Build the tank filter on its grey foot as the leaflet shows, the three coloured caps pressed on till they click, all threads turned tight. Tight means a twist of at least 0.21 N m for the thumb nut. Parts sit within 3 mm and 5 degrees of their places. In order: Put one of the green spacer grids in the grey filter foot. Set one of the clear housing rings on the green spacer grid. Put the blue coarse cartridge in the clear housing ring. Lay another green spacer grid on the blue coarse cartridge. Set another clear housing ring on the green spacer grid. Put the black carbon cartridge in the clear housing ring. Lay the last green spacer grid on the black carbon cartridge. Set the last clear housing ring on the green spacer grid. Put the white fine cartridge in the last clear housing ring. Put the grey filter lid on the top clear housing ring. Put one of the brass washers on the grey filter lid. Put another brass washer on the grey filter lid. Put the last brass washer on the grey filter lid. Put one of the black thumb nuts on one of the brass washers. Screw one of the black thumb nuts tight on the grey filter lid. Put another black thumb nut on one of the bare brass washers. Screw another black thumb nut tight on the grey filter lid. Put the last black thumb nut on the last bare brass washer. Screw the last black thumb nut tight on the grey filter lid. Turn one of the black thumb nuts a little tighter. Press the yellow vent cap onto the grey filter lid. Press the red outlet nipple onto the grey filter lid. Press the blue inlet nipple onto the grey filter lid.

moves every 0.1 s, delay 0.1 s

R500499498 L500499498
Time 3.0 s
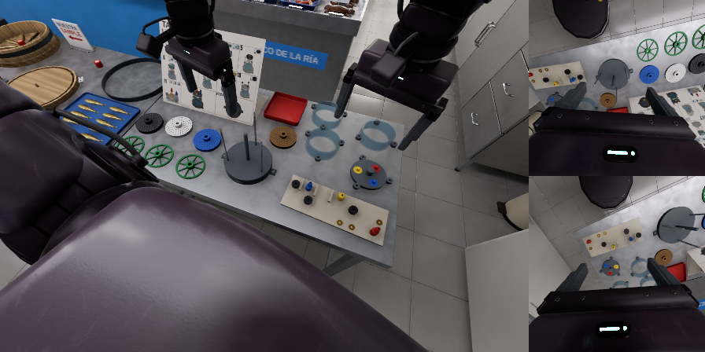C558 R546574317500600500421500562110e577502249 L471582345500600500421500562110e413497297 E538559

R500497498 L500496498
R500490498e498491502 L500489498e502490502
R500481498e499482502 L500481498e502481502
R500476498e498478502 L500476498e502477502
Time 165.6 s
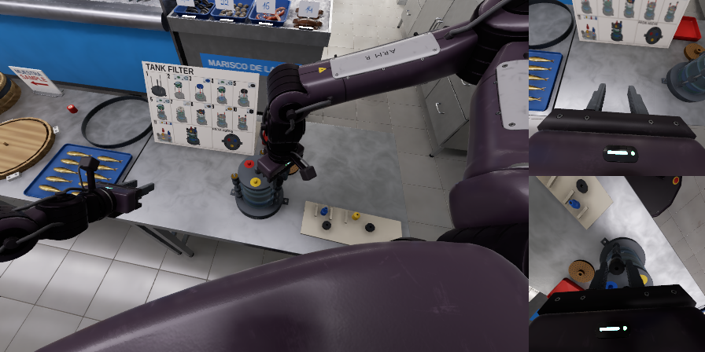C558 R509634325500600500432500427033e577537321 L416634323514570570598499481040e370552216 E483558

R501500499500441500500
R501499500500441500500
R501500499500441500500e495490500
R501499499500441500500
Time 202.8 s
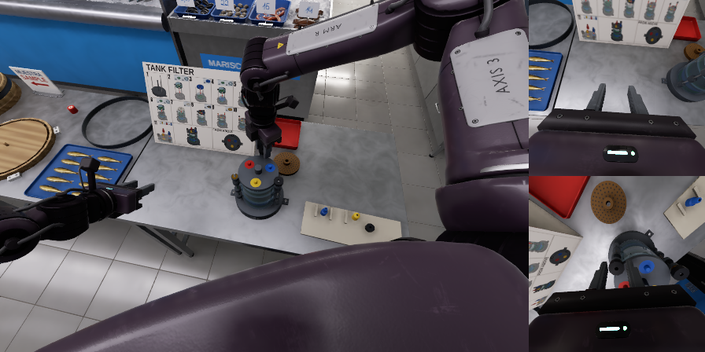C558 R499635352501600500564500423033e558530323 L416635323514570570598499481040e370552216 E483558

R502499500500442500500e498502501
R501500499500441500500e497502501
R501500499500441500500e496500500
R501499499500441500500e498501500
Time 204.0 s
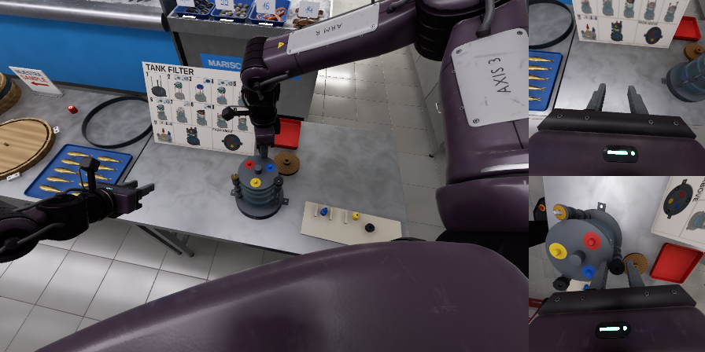C558 R499635352500600500478500598033e558529323 L416635323514570570598499481040e370552216 E483558

R502500499500517500500
R502500499500545500500
R502500499500557500500
R502500499500559500500
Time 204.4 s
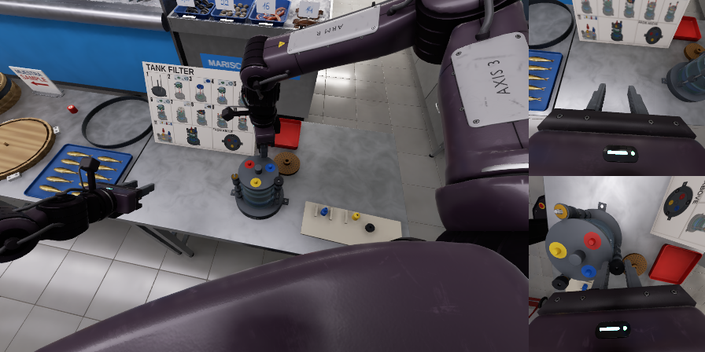C558 R499635352500600500496500600027e559532324 L416635323514570570598499481040e370552216 E483558

R502500499500559500500
R502500499500559500500e502512502
R502500499500559500500
R502500498500559500500e500507501
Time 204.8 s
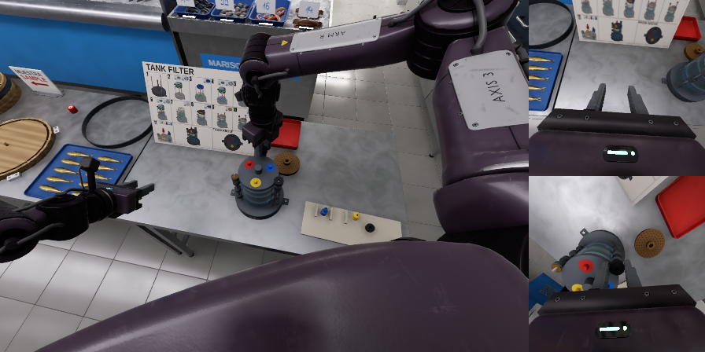C558 R499635352500600500576500565027e562538325 L416635323514570570598499481040e370552216 E483558

R502500498500559500500e498504501
R502500498500559500500e498498500
R502500498500559500500
R501500498500559500500e498500500
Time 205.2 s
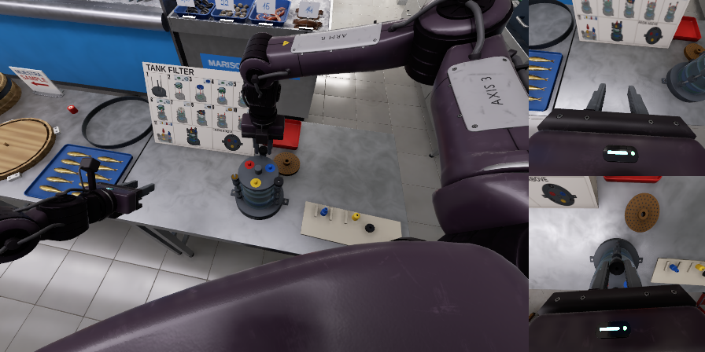C558 R499635352500600500598500481027e563539325 L416635323514570570598499481040e370552216 E483558

R501500498500559500500
R501500498500559500500e495501501
R501500499500559500500e496502501
R501500499500559500500e497498500
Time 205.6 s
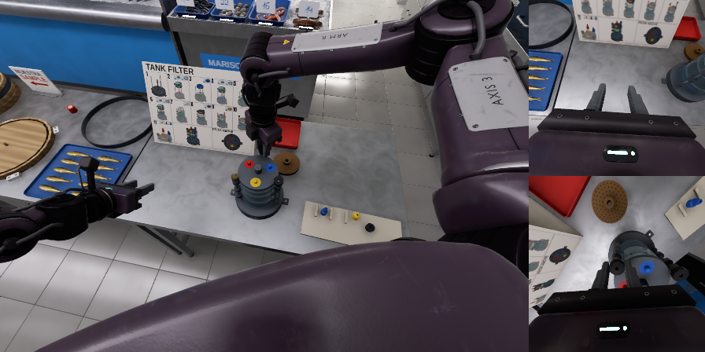C558 R499635352500600500546500411027e563540325 L416635323514570570598499481040e370552216 E483558

R501500499500559500500
R501500499500559500500e496502501
R501500499500559500500e495500501
R501500499500558500500e497497500
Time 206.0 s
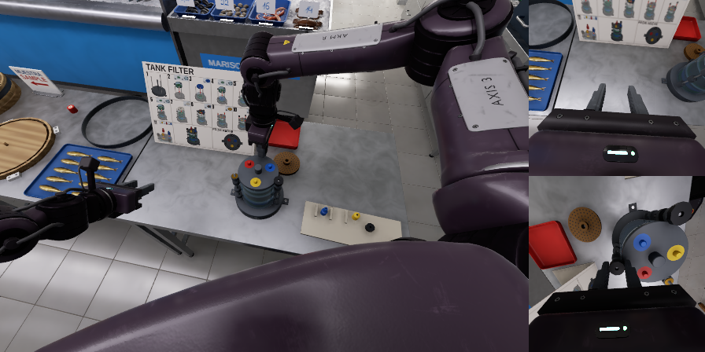C558 R499635353500600500459500409027e563540325 L416635323514570570598499481040e370552216 E483558

R501500499500559500500
R501500499500556500510e500509501
R502500499500539500506
R502500499500520500500
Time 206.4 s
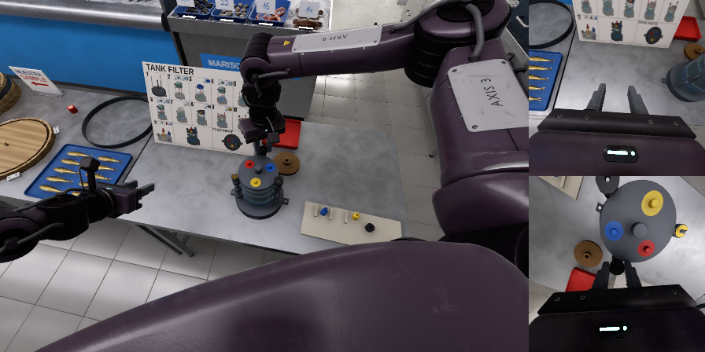C558 R499635353500600500404500473027e563541325 L416635323514570570598499481040e370552216 E483558

R502500499500508500500
hold
R501499499500500500500
hold
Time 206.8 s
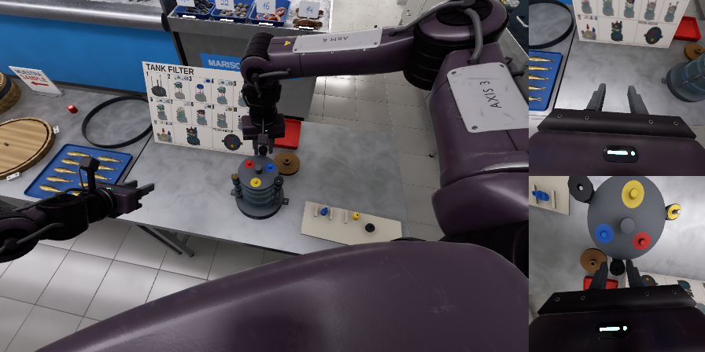C558 R499635352500600500400500491033e564542325 L416635323514570570598499481040e370552216 E483558

hold
hold
R501499499500476500500
R501499499500452500500e493491500
R501499499500444500500
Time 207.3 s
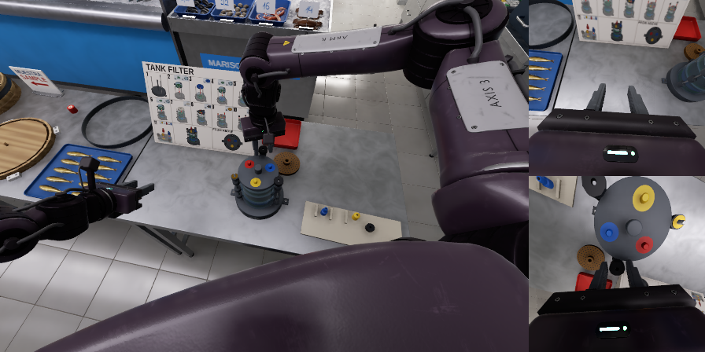C558 R499635352500600500406500466033e563542325 L416635323514570570598499481040e370552216 E483558

R501500499500444500500e493488499
R502500499500444500500
R502499499500444500500
R501499499500443500500e492487498
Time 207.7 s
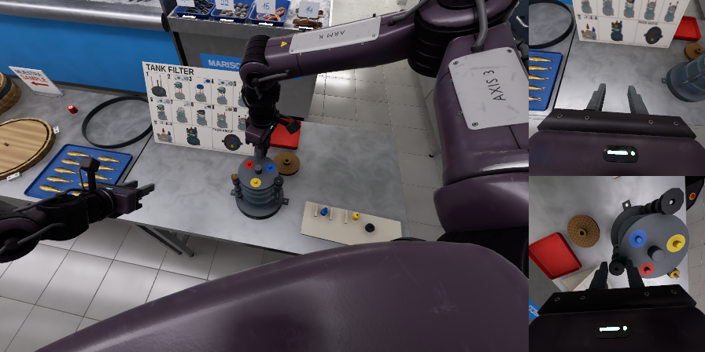C558 R499635352500600500463500407033e561536325 L416635323514570570598499481040e370552216 E483558

R501499499500443500500
R501499499500443500500
R501499499500444500500e495495499
R502499499500444500500e499500500
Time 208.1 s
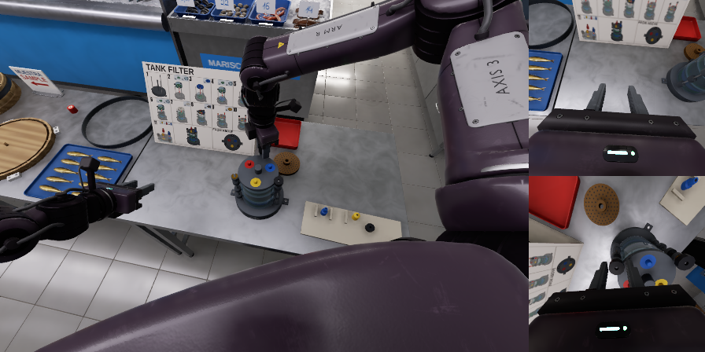C558 R499635352500600500547500412033e559531324 L416635323514570570598499481040e370552216 E483558

R502500500500443500500
R502500500500443500500e498502501
R501499499500444501500
R501499499500444501500e498503501
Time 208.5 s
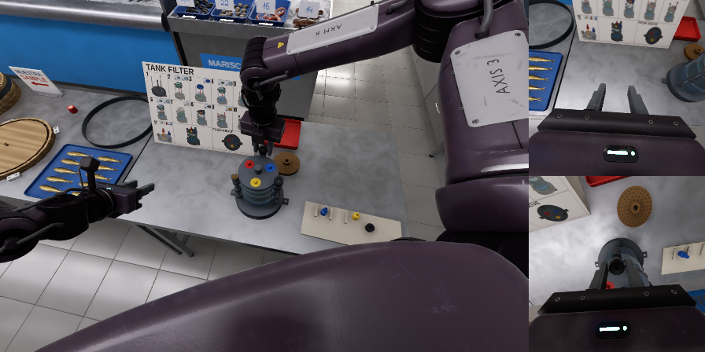C558 R499635352500600500598500479033e558530323 L416635323514570570598499481040e370552216 E483558

R501499499500443500500e498504501
R502500499500443500500
R502499499500444500500e497502501
R501499499500444500500
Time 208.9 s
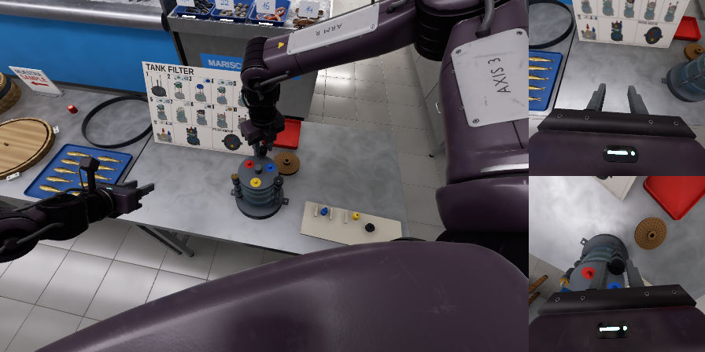C558 R499635352500600500580500560033e558530323 L416635323514570570598499481040e370552216 E483558

R502500499500443500500e498502501
R501499500500443501500e500505501
R501499499500447501485
R502500499500463500500
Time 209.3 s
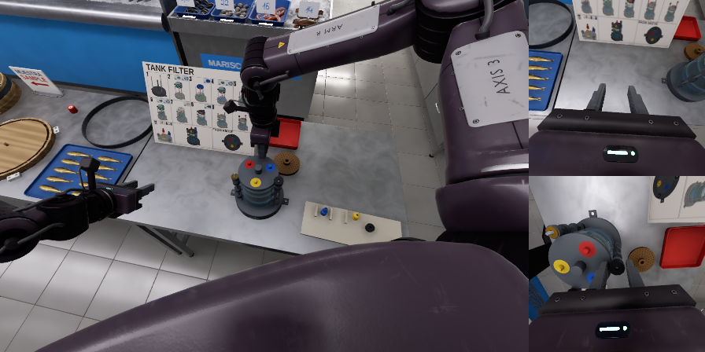C558 R499635353500600500507500600033e559530324 L416635323514570570598499481040e370552216 E483558

R501499499500484500500
R501500499500516500500
R501499499500543500500
R501499499500555500500
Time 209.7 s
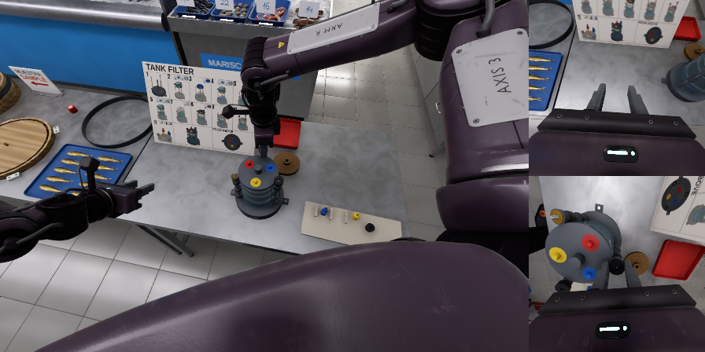C558 R499635353500600500503500600027e558529323 L416635323514570570598499481040e370552216 E483558

R501499499500557500500
R501499499500557500500
R501499499500557500500
R501499499500557500500
